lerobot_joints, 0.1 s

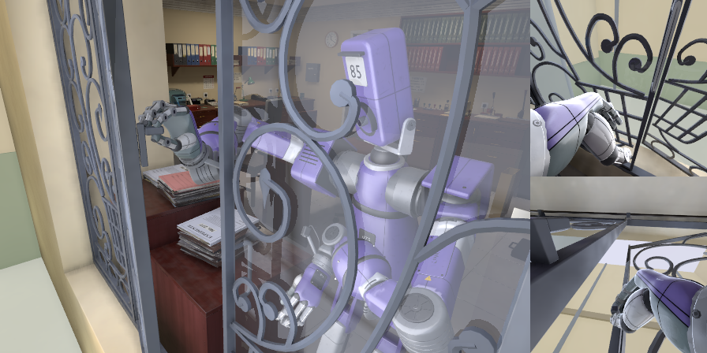R joints -47 135 58 101 -50 -58 163, 591 -106 1497, 85 51 10, -4 -14 99, 8, tips 15 36 124, 21 58 125, 4 60 125, -13 54 122. L joints 77 19 -101 136 15 -113 157, 338 -33 1028, 36 -45 -82, -79 -62 0, 44, tips 15 -18 124, 21 -76 125, 4 -76 125, -13 -76 122. Torso joints 528. Camera 821 429 1623, -62 -70 -35, -75 66 2
{"right_j1.pos": -46.9, "right_j2.pos": 135.3, "right_j3.pos": 57.6, "right_j4.pos": 100.9, "right_j5.pos": -50.3, "right_j6.pos": -57.6, "right_j7.pos": 162.7, "right_grip.pos": 9, "right_thumb_x.pos": 15.0, "right_thumb_y.pos": 35.6, "right_thumb_z.pos": 123.7, "right_index_x.pos": 20.5, "right_index_y.pos": 58.4, "right_index_z.pos": 125.1, "right_middle_x.pos": 4.3, "right_middle_y.pos": 59.6, "right_middle_z.pos": 125.1, "right_ring_x.pos": -12.5, "right_ring_y.pos": 54.3, "right_ring_z.pos": 122.1, "left_j1.pos": 77.3, "left_j2.pos": 19.0, "left_j3.pos": -101.5, "left_j4.pos": 135.7, "left_j5.pos": 15.2, "left_j6.pos": -113.4, "left_j7.pos": 157.1, "left_grip.pos": 46, "left_thumb_x.pos": 14.9, "left_thumb_y.pos": -17.6, "left_thumb_z.pos": 124.2, "left_index_x.pos": 21.5, "left_index_y.pos": -76.3, "left_index_z.pos": 125.1, "left_middle_x.pos": 4.1, "left_middle_y.pos": -76.3, "left_middle_z.pos": 125.3, "left_ring_x.pos": -12.5, "left_ring_y.pos": -76.4, "left_ring_z.pos": 121.7, "t1.pos": 528.1}

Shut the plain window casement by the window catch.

{"right_j1.pos": -45.2, "right_j2.pos": 132.4, "right_j3.pos": 57.5, "right_j4.pos": 106.0, "right_j5.pos": -50.7, "right_j6.pos": -57.4, "right_j7.pos": 161.9, "right_grip.pos": 0, "right_thumb_x.pos": 18.0, "right_thumb_y.pos": 58.1, "right_thumb_z.pos": 114.3, "right_index_x.pos": 20.0, "right_index_y.pos": 44.1, "right_index_z.pos": 119.3, "right_middle_x.pos": 4.3, "right_middle_y.pos": 52.5, "right_middle_z.pos": 122.2, "right_ring_x.pos": -12.5, "right_ring_y.pos": 54.4, "right_ring_z.pos": 122.1, "left_j1.pos": 77.3, "left_j2.pos": 18.8, "left_j3.pos": -101.5, "left_j4.pos": 135.8, "left_j5.pos": 15.1, "left_j6.pos": -113.8, "left_j7.pos": 157.2, "left_grip.pos": 46, "left_thumb_x.pos": 15.0, "left_thumb_y.pos": -17.7, "left_thumb_z.pos": 124.2, "left_index_x.pos": 21.7, "left_index_y.pos": -76.8, "left_index_z.pos": 125.7, "left_middle_x.pos": 4.1, "left_middle_y.pos": -75.8, "left_middle_z.pos": 125.5, "left_ring_x.pos": -12.5, "left_ring_y.pos": -76.5, "left_ring_z.pos": 121.7, "t1.pos": 528.2}
